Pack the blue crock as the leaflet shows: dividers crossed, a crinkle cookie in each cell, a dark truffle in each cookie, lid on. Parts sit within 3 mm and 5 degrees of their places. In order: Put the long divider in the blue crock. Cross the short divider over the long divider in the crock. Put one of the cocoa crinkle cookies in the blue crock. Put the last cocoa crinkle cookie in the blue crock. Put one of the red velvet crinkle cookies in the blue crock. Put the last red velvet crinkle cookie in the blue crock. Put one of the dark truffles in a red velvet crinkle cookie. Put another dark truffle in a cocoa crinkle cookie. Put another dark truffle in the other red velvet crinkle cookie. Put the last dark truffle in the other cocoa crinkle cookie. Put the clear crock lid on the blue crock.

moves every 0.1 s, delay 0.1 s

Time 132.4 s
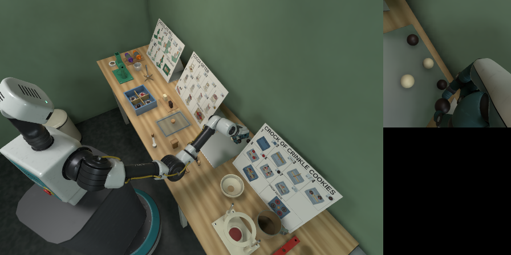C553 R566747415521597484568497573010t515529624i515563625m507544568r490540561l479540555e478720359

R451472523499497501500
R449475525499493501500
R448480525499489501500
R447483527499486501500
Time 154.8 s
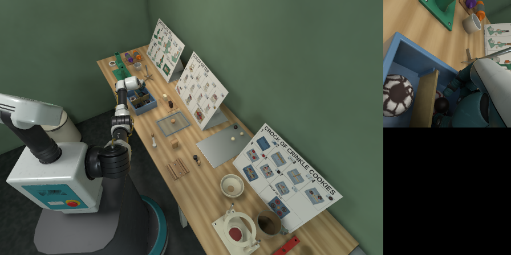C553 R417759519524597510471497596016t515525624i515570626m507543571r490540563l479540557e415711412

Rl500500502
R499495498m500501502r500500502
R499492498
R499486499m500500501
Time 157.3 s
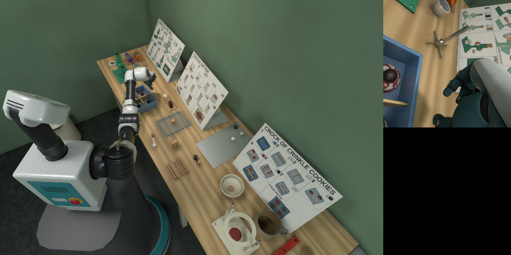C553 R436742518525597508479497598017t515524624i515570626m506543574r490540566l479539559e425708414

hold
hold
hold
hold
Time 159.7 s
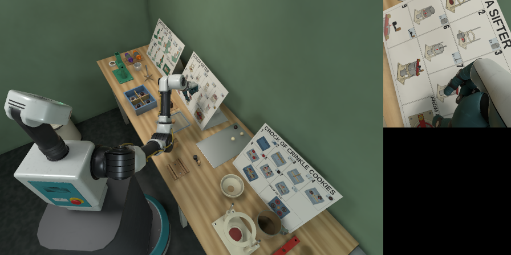C553 R502725472517598493545498589020t515522624i515572625m506544574r490540566l479539559e466727394

R524498456498521501500
R526498453498520502500
R528498451498519502500
R534498452498517502500
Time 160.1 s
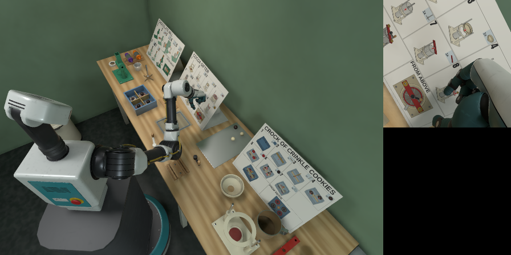C553 R511725456513598488565501576020t515522624i515572625m506543574r490540566l479539559e474729387

R539499456499514501500
R546500466499510501500
R551503476499505501500
R554507490500501502500
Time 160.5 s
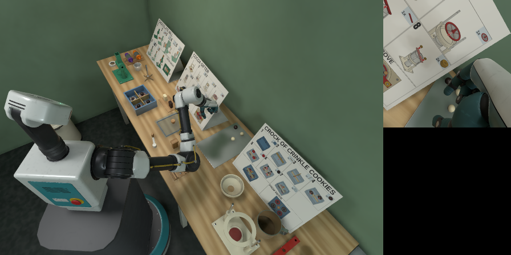C553 R527726440509598484578503563020t515522624i515572625m506543574r490540566l479539559e495724368

R555512501501497501500
R553516510502492501500
R552520515502488500500
R548524517503484500500
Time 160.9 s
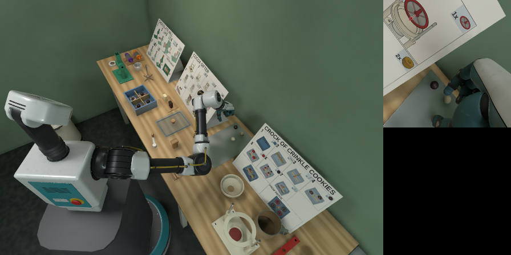C553 R549732441507599485574504568020t515522624i515572625m506544574r490540566l479539559e507713358

R543528517503482500500
R534530515504482499500
R524531512504483499500
R515529507503485499500
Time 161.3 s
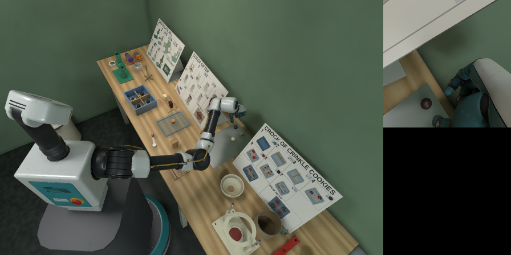C553 R566743447509599491557503582020t515522624i515572625m506544574r490540566l479539559e505712364

R507525504502488499500
R502515502502493499500
R499505500
hold
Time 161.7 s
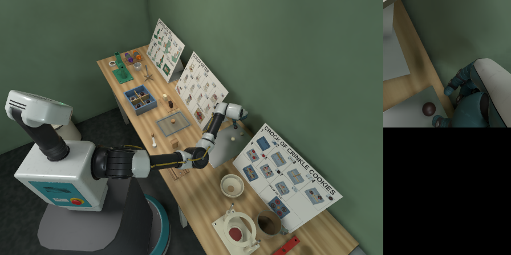C553 R569752449510599495545500589020t515522624i515572625m506543574r490540566l479539559e504713367

hold
hold
R499507499501500500500
R499515499502500499500
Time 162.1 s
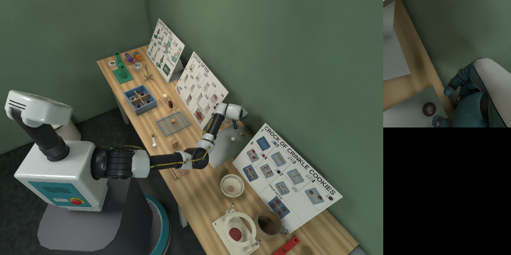C553 R569753449511599495545499589020t515522624i515572625m506543574r490540566l479539559e504713367

R499521499502500499500
R500520499
R500515499
R500509498
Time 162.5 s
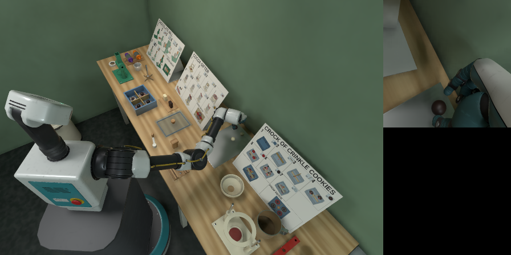C553 R569761449511599497545498589020t515522624i515572625m506544574r490540566l479539559e502715366

hold
hold
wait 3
Rt500506500i499497500
hold
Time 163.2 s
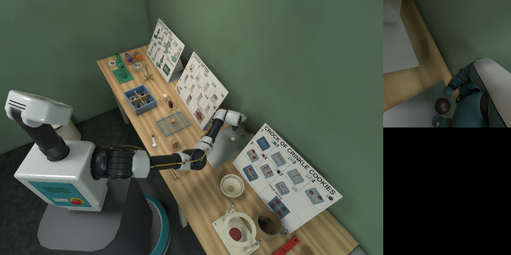C553 R570763449511599497545498589020t515522624i515572625m506543574r490540566l479539559e502716367

Ri500496500
Rt500505500i500496500
Rt500504500i500496500
Rt500504500i500496500
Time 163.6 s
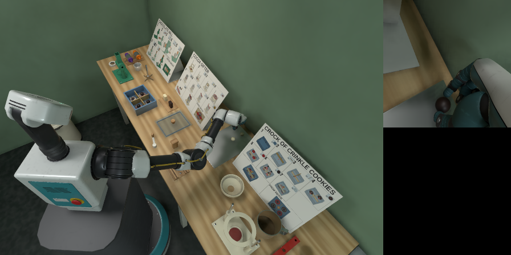C553 R570763449511599497545498589012t515529624i515568625m506543574r490540566l479539559e502716367

Rt500501500i500499500
R499498499t501505498i501495499m500500498r500501498l500500499
R499493499m500500497r500500497l500500497
R499485499t501506498i501493498m500500497r500500497
R498473498500503500500t500506499m500500497r500500497l501501497
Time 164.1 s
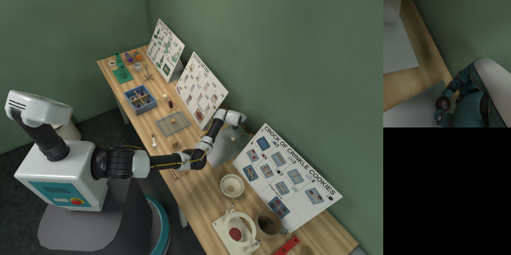C553 R570762449511599497545498589009t515531624i515567625m506543572r490540564l478539558e502716367

R497462498500508500500i500494499m500500497r500500497
R494452497500513500500m500500497l500501498
R489446495500517500500m500500497r500501498l500500498
R482444492499519500500
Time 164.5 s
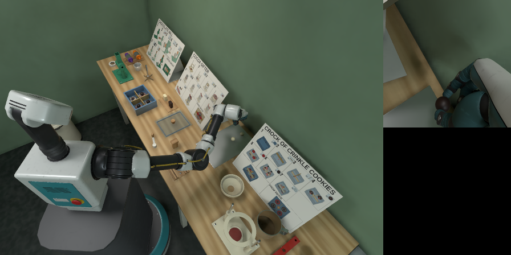C553 R568747448511599496555497583009t515531624i515566625m506544568r490540561l479541555e505712364

R475444489499519500500
R467449486500517500500
R460454484500514500500
R453464485499510500500
